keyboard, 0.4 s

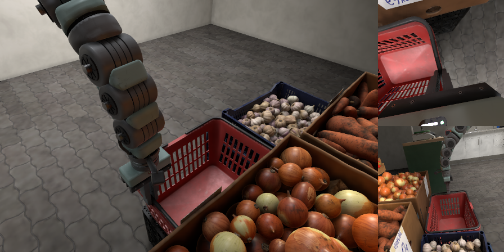R -95 538 348, -1 100 0, -74 0 -67, 10. Base. Camera 1047, 1 64 77, 100 -1 0

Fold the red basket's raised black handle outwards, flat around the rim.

> a1 f6 z12
